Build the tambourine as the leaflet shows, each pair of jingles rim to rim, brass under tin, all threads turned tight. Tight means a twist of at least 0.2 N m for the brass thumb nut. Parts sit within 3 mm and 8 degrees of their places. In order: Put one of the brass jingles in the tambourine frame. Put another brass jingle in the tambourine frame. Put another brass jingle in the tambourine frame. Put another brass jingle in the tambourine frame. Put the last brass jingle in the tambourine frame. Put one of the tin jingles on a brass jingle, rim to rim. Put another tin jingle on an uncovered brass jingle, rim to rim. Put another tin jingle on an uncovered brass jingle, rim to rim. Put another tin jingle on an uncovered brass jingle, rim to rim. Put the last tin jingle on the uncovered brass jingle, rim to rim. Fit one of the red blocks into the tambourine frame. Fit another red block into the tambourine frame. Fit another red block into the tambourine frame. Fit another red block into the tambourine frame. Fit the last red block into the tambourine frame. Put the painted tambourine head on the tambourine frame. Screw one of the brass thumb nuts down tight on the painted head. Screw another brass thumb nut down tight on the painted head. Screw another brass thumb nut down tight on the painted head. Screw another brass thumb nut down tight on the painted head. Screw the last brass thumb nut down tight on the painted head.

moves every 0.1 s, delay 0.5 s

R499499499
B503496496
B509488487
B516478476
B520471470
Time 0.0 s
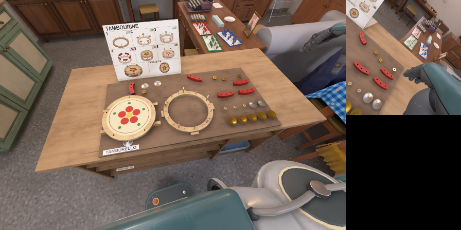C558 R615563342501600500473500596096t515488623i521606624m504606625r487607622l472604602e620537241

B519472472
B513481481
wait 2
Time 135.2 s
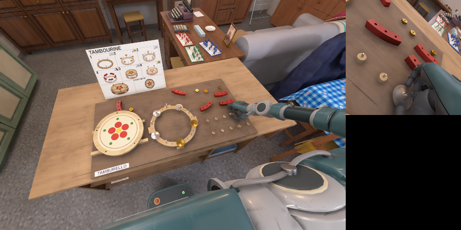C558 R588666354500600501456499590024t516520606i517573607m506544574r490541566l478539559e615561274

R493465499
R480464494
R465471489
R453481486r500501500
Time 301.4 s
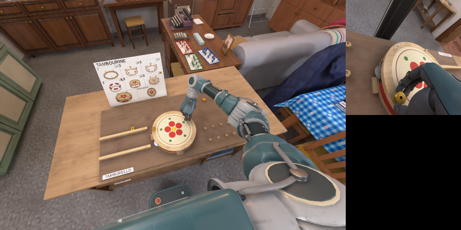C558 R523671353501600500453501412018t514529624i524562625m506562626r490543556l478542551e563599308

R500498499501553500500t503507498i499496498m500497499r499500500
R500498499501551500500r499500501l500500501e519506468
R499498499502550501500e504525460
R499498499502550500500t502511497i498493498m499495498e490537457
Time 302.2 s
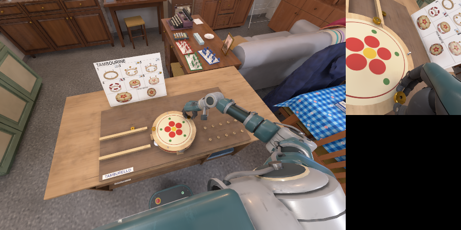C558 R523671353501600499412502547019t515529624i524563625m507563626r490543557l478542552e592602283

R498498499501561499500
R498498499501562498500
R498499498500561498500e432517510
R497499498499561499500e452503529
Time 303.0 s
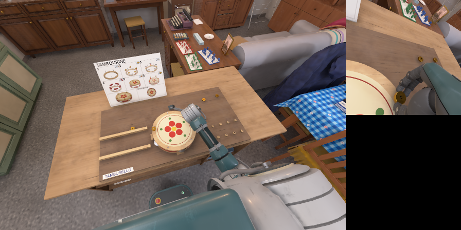C558 R523671353500600500553500585018t515530624i524563626m506562625r490543556l478542551e553634260

R497499499499559500500e432477530
R498499499499557500500t501513496i499491497m500495499e429469529
R497499498499548500500e441466529
R498499498499538499500e464469528
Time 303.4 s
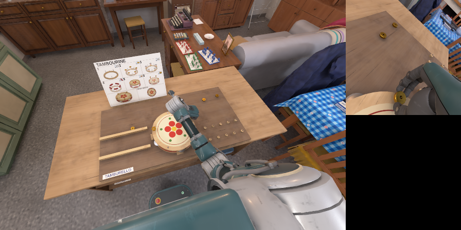C558 R523671353500600501596500528017t516530624i524563626m506562625r490543556l478542551e540633270

R498499498499523499500
R498499498499511499500
hold
R499499498500500500500
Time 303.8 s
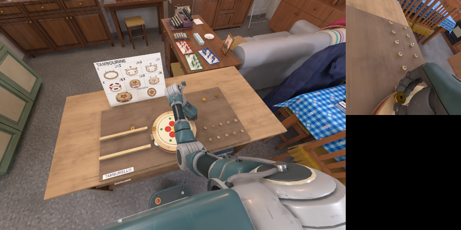C558 R523671353500600501587500451017t515530624i524562625m506562625r490543556l478542551e515625281

Rt501512497i498492498m500496498
hold
Rt501508498i499495498m500498499
R499500499500499500500t500502500i500499500m500499500
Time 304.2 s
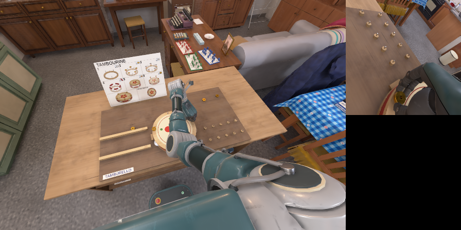C558 R523671352501600499570499428017t515530624i524562625m506561625r490543556l478542551e505617288

R500500499500496500500t500499500i500501500m500501500
R500500499500491500500t500499500i500501500m500501500
R499500499500484500500t500498500i500502500m500502500e510512490
R499499499500473500500t500498500i500503500m500503500e524521483
R499499499500461500500t500496500i500505500m500507500r500499502l500500501e540528477
R499499498500450500500t500498500r500499504l500500503e557529474
R498500497500443501500m500503500l501499503e562525471
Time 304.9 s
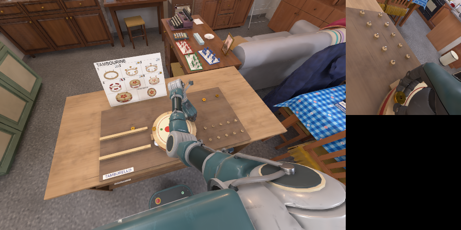C558 R523671352501600499571499430019t515528624i524563626m506562625r490543556l478542551e506617288

R499500497500440501500r500499506l501498506
R499500498500440501500
R500499499500440500500r500499505l500500503
R500499500500440500500r500500502l501500502
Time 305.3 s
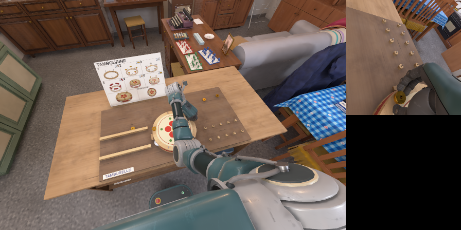C558 R523671353501600500591499458026t515525624i524567626m506566625r490542557l478542551e514624281

R501498501501440501500r500500502
R502498501501440501500
R502497501501440501500e573474499
R502497502501440501500
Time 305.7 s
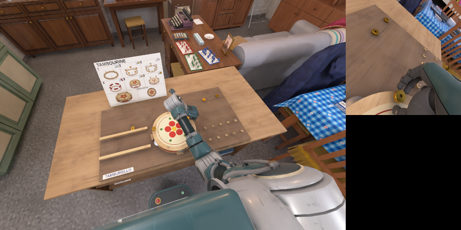C558 R523671352501600499593499535030t515524624i524570626m506569625r490541563l478540557e537633270

R501496502500440502500
R500496502500442502500
R500495503500447502500
R499496503501452502500
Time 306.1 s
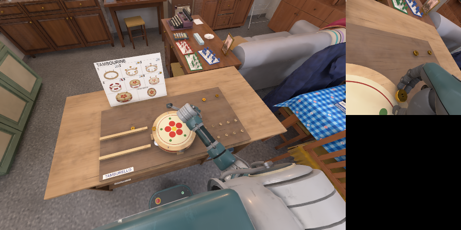C558 R523671353502600499527500596030t515525624i524570626m506569625r490540566l479540559e569628262

R499496503501454502500e515464535
R500497502500454502500e504471535
R501496503500452501500
R500496502500448502500
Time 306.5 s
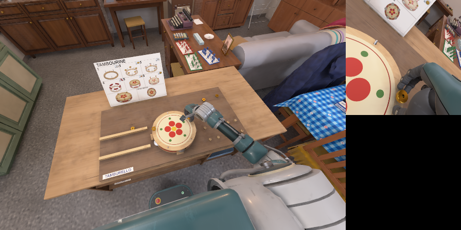C558 R522672352502600499448502586030t515525624i524570626m506569625r490540566l479540559e590611273

R498496502500445502500
R498496502500442502500
R498496502500440501500
R499497501500440501500
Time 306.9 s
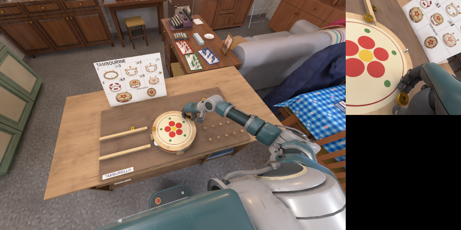C558 R523672352502600499407502537030t515525624i524570626m506569625r490540566l479540559e592600285

R499497501500440500500
R499498501500440500500
R498497501500442499500e457487529
R499498501500451499500
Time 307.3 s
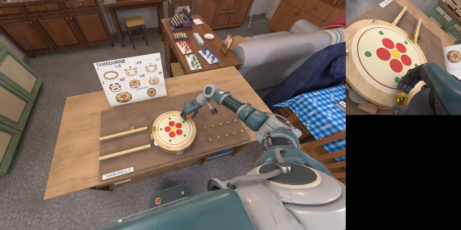C558 R523672352501600500407501462030t515525624i524570626m506569625r490540566l479540559e578601298

R499497501500464499500
R499498500500480499500
R499498500
hold
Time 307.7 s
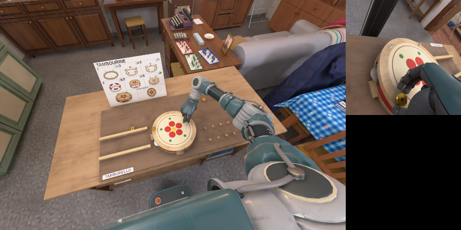C558 R523672352500600500455500410030t515525624i524570626m506569625r490540566l479540559e565599307

hold
hold
hold
hold
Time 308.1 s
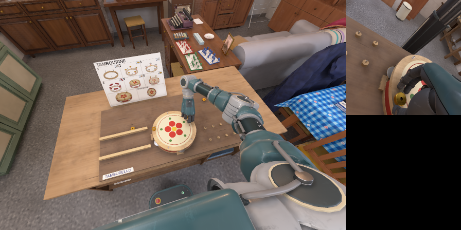C558 R523671352500600500507500400030t515524624i524570626m506569625r490540566l479540559e557596313

R499499499
hold
hold
R499499499
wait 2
Rt500505500i499493500m501495500
hold
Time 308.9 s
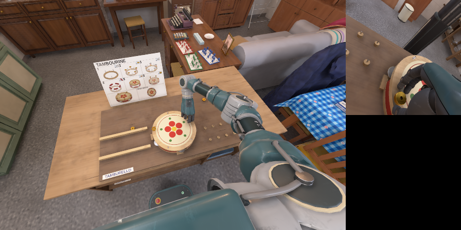C558 R523671353501600500507500400030t515524624i524570626m506569625r490540566l479540559e556596313

R499500499501501500500t500504500i500494500m500495500
R500500499501502500500t500501500m500496500
R500500498500505500500t501510498i499493498m499496498r500500499l500500499
R500499499500509500500t502520494i498488496m499492496r500500497l500500497
R500499499500520500500t502523491i498487495m499491495
R500498499500532500500t502515495i499492497m500495498r500500497l501500497
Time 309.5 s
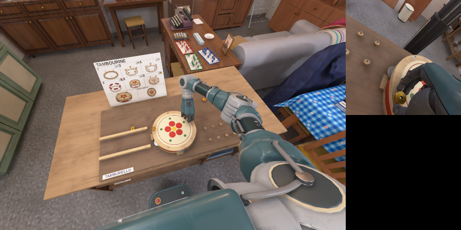C558 R523671353501600500507500400021t515528624i523564626m507565625r490540566l479540559e556596313

R500498498500546500500t503510497m500497499r500500497
R500497498501555500500t504512497m500496499l501501498
R499497498501560501500t504514496i498491497m500495498r500500497l500500498e546507471
R499497498501561501500t504516495m500494497l500500498
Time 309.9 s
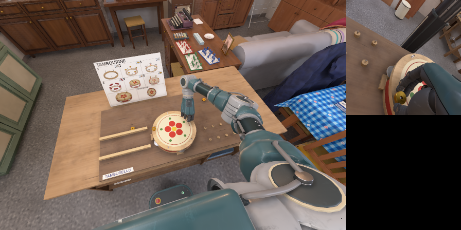C558 R523671353501600500501500400017t515530624i524562626m506562624r490540565l479540558e557596313

R499497498500561501500r500501497l500500498
R498497498500561500500t503515495m500495498r500501497l500501498
R499497499500558500500
R499498499501555500500e528504463
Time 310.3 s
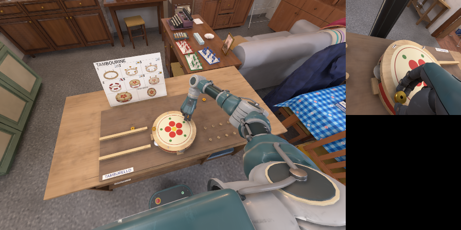C558 R523671353502600500447501415017t514530624i524562625m506562625r490540561l479540555e567599306

R499498499501553501500t504516495i498490497r500501499l500501499e515518459
R498498499502552501500e499533454
R499498499501551500500e487539455
R499498499501552499500t503515496r500501499
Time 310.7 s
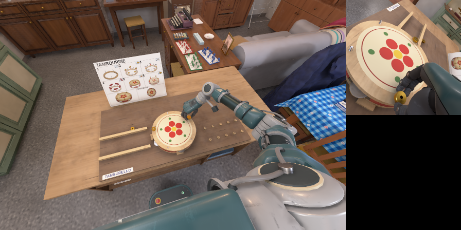C558 R523671353502600500402502483017t514530624i524562625m506562624r490541558l479540552e584601293

R498498499501554499500e465541464
R498498499501557499500
R498498499501559499500
R498498499501561499500
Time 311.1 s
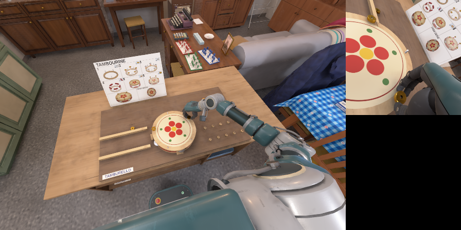C558 R523671353501600499415501553017t515530624i524563625m506562625r490542556l478542551e591607277

R497498499501562499500t504514496i499491497m500496498e424526495
R497499499500562499500e437513513
R497499499499561499500t504513496e455501531
R498498499500561498500e455496536
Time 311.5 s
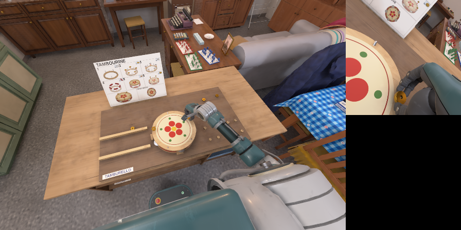C558 R523671353500600499473501596017t515530624i523563626m506562625r490543556l478542551e578623263

R498498499500562498500t504514496
R497499498500562499500t503516495i498491497m500496499
R497500498499561499500t503517495i498490497e446483535
R498499499499558499500e445477534
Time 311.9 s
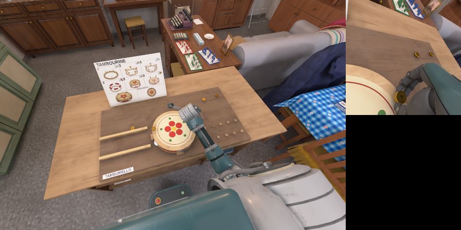C558 R523671353499600500562500579017t515530624i524563625m506562624r490543556l478542551e548634263

R499499499499555500500t504516495m500495498e440470532
R499499499500547500500e447468528
R499499499499538499500e464470527
R500499499499524499500t504515496m500496499
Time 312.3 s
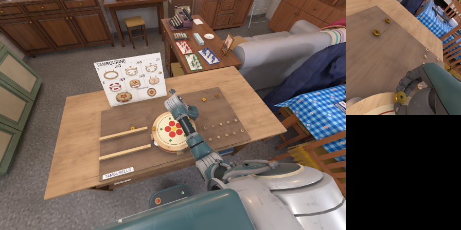C558 R523671353500600501600500507017t515530624i524563625m506562624r490543556l478542551e527630275

Rt504514496i498491497
R500499499t503510497i499492497m500498499
Rt504512496
hold
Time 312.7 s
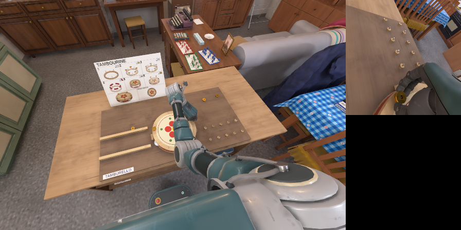C558 R523672353500600500584500445017t515530624i524563625m506562624r490543556l478542551e511622284

Rt503511497i498493498
Rt503511497
Rt501505499i499496499m500499500
R500498499500499500500t500499500i501500500m500501500
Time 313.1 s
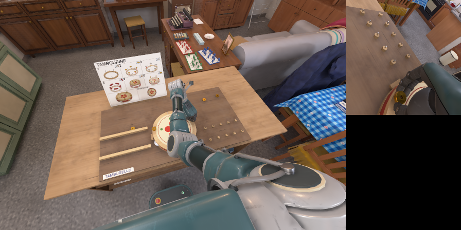C558 R523671353501600499571499429017t515530624i524562625m506562624r490543556l478542551e506617288

R499498499500494500500t500499500i501501500
R499499499501489500500t500499500i500502500m500502500e504506493
R498499498501478500500t501498500i500502500m500502500e515516485
R499499498500467500500t500497500i500503500m500503500e530524479
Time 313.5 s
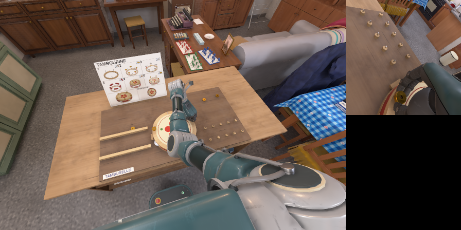C558 R523671353501600499571499429018t515530624i523563625m506562624r490543556l478542551e506617288

R498499498500455500500t500498500m500503500e549529476
R498500498500446500500m500502500e561527474
R499501497500441500500t500499500i500501500m500502500r500498503l500499501
R499501497499440501500i500501500r500498506l501498505e558516470
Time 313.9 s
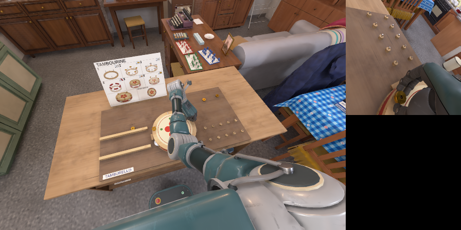C558 R523671353501600500577499437022t515528624i524565626m506564625r490543556l478542551e507618287

R499499498500440501500r500499505l500499504
R500499499500440501500r500500503l501498504
R501499499501440501500r500500502l501498503
R501498500501440501500r500500502l501499503
